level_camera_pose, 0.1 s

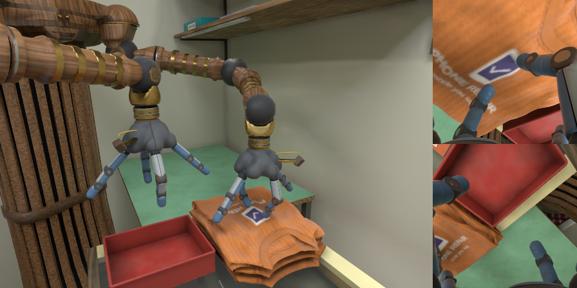R -169 299 645, 0 100 0, -43 0 90, 129, tips 0 -75 179, 146 0 158, 0 74 179, -146 0 157. L 105 396 705, -2 100 -1, 61 0 -79, 51, tips 0 36 179, 146 0 157, 0 -35 179, -144 0 159. Base. Camera 1377, -1 28 96, 100 3 0
R458575411500600500457500590129t500500500i500500500m500500500r500500500 L526599426498600499561500421051t500500500i500500500m500500500r500500500 B500500500

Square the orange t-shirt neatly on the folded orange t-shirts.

R458575411500600500457500590130 L526600426498600499561500421052r497500497
